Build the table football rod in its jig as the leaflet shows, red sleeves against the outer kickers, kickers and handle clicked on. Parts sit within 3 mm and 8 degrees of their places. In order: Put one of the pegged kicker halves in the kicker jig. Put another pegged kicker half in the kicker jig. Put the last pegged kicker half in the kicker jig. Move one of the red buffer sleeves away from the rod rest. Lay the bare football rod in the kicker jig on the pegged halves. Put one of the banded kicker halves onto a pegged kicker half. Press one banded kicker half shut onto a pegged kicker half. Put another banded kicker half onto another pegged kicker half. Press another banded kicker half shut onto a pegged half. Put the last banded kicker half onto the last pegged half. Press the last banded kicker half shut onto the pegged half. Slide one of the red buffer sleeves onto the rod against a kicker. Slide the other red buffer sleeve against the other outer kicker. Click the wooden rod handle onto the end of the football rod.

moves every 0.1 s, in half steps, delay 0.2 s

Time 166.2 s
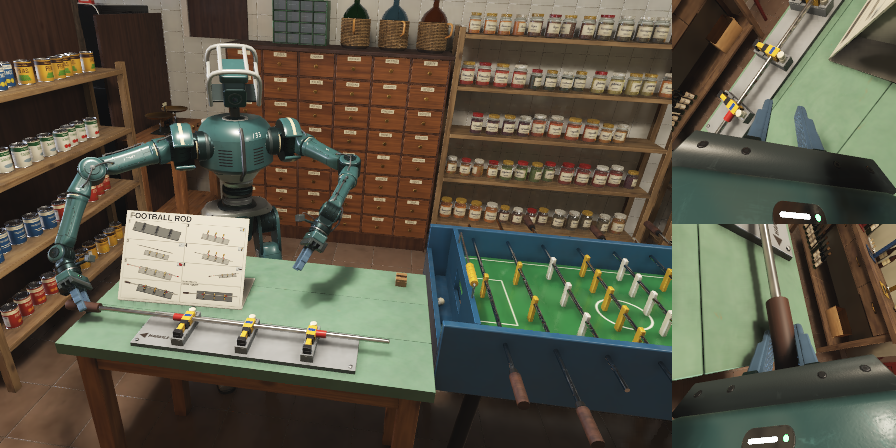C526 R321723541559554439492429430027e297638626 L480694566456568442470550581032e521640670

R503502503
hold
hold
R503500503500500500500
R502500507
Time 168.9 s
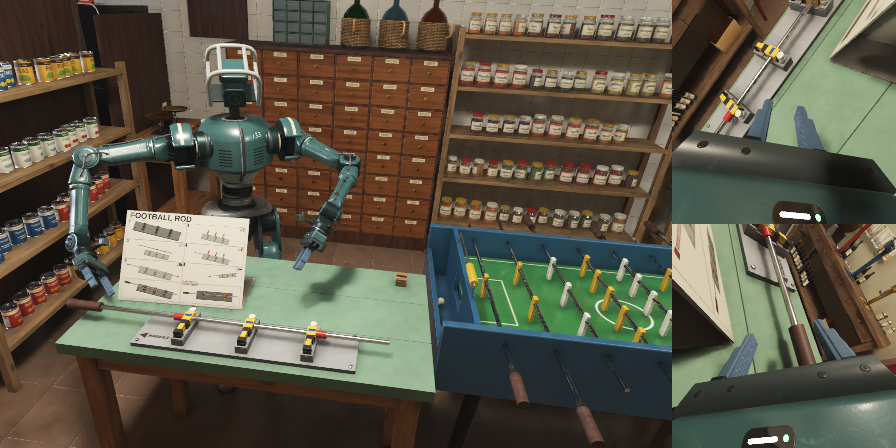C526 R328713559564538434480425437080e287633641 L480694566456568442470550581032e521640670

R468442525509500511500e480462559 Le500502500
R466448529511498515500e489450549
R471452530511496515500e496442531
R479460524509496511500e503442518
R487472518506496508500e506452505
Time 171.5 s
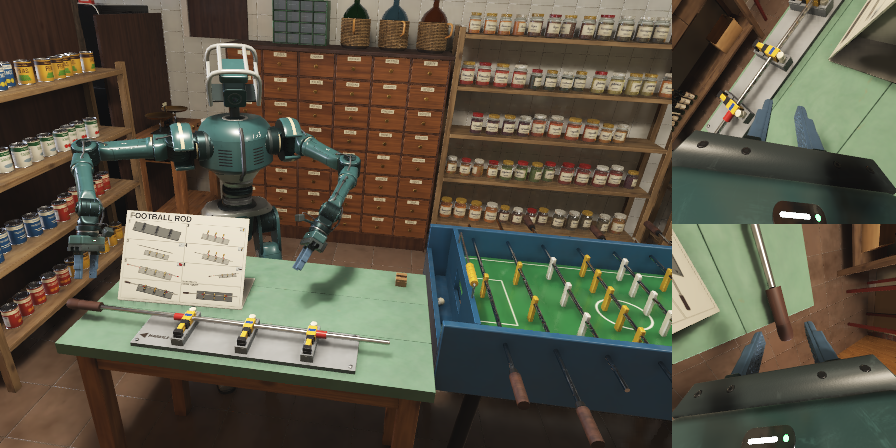C526 R318701552504589455486455412056e286629643 L480694566456568442470550581032e521640670

R512590471505498497500
R507568480501500499500
R503544487
R501522493
R500508497
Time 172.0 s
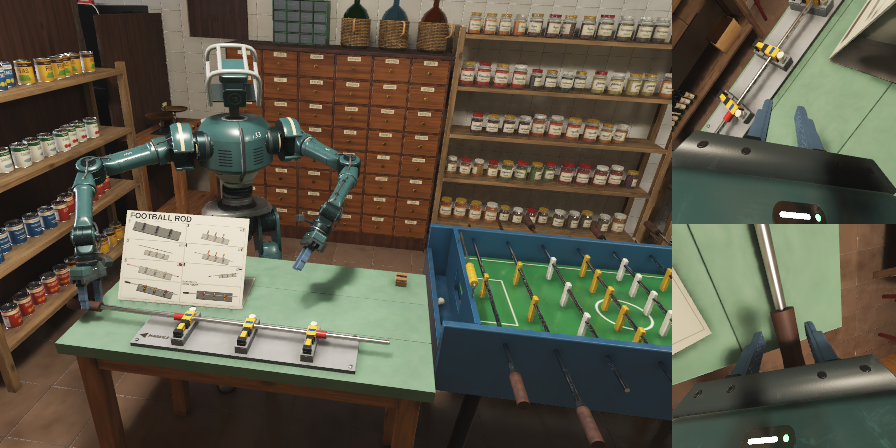C526 R323722544510594468488469406056e296640628 L480694566456568442470550581032e521640670

hold
hold
R499500492500500500486
R499500486500500500472
R499500489
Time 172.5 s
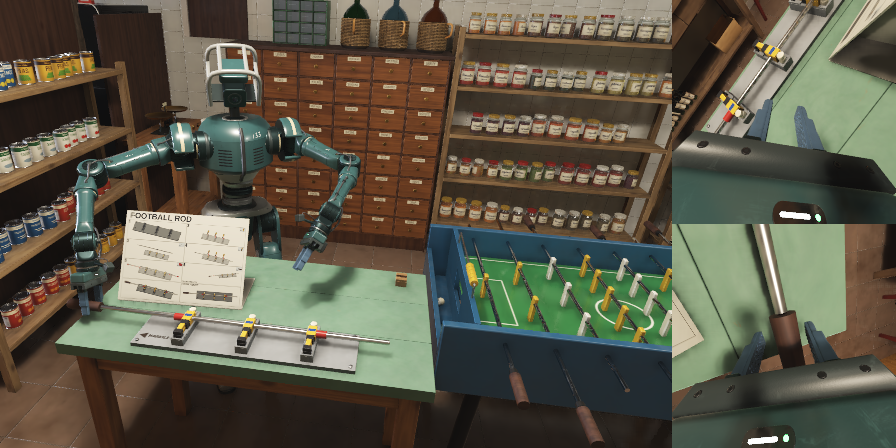C526 R323725543510594468488469406056e297641627 L480694566456568442470550581032e521640670

hold
hold
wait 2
R500498500500500500517
hold
hold
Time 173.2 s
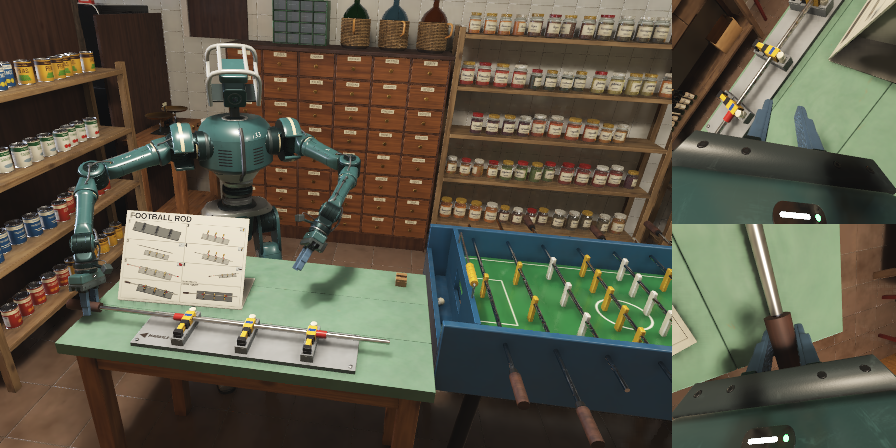C526 R323725541510594468488469406029e299642625 L480694566456568442470550581032e521640670

hold
hold
hold
R499494504
R498480509
R497454516501500501533
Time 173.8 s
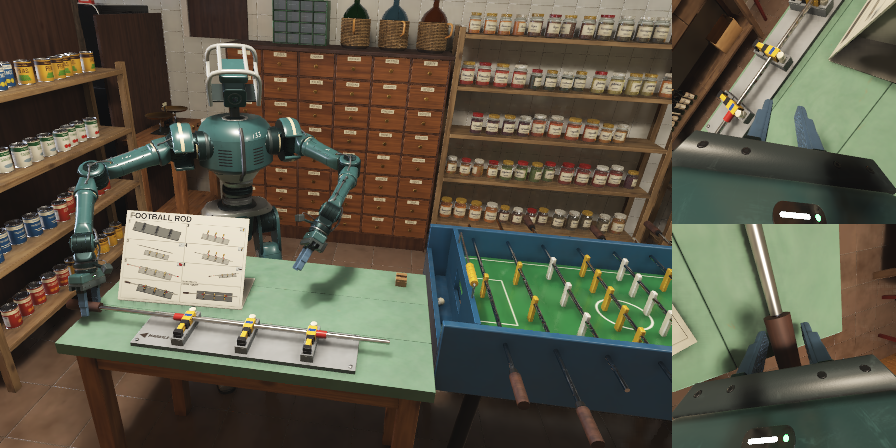C526 R323725542510594468488469406046e298642625 L480694566456568442470550581032e521640670

R493426526502500504500
R486410531507502507500
R481408531519502514500
R481422542
R488446564497498495500
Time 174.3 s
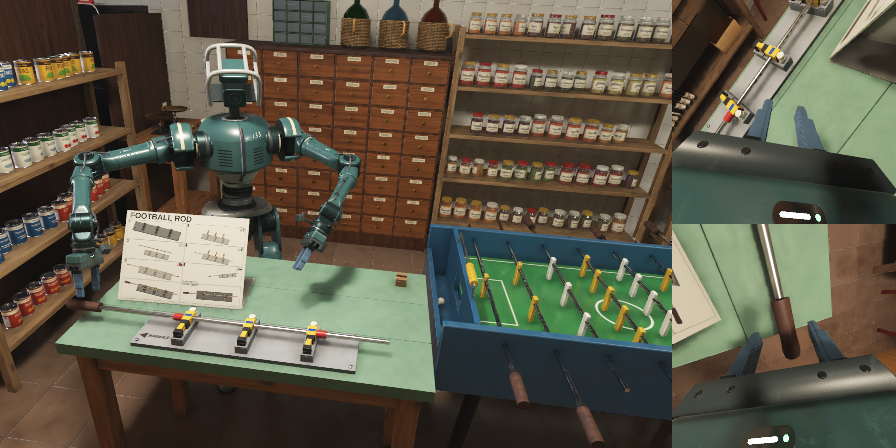C526 R320708547505596472489472405069e293636631 L480694566456568442470550581032e521640670

R493466571486498485500
R496476555488498487500
R502486528
R503496508499500499500
hold
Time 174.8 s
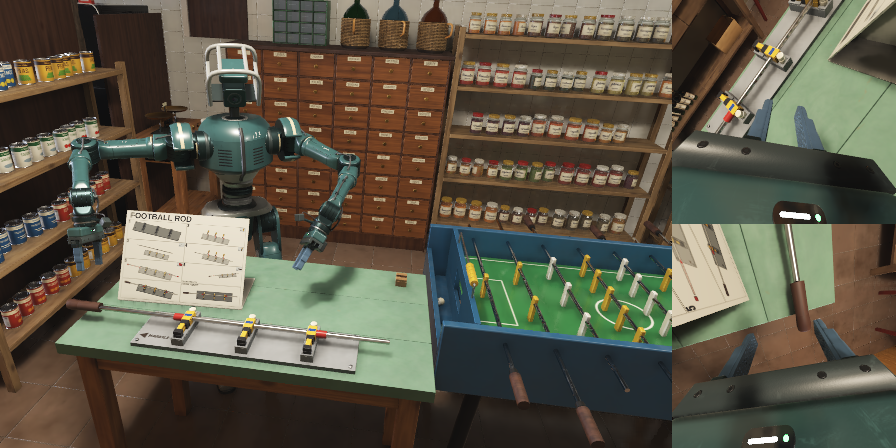C526 R318695562510594468489469405079e285627646 L480694567455568442470550581032e521640670

R499500501
hold
hold
hold
hold
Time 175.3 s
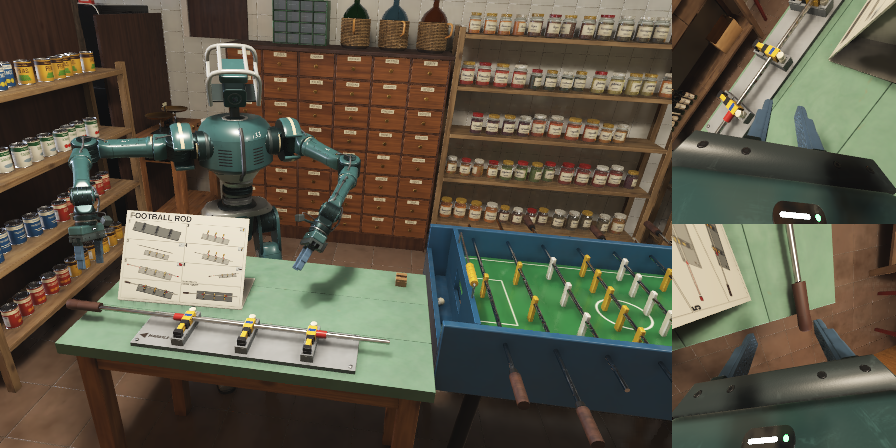C526 R318695562510594468489469406079e284626648 L480694566456568442470550581032e521640670

hold
hold
hold
hold
hold
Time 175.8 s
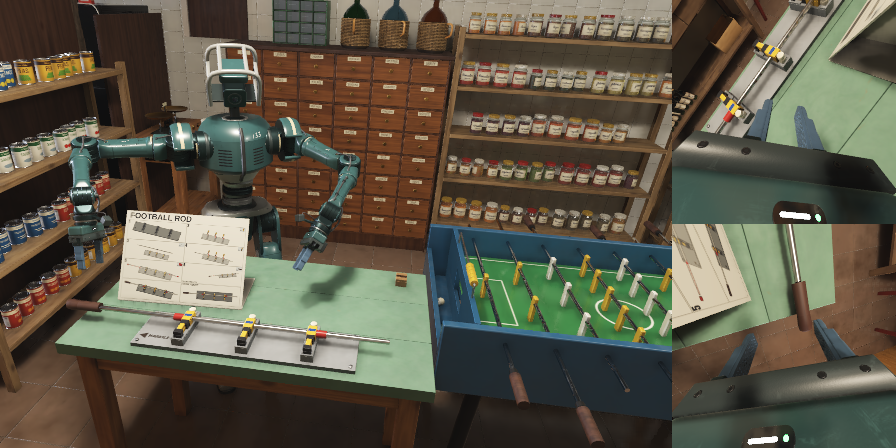C526 R318695562510594468489469406079e284626648 L480694566456568442470550581032e521640670

done
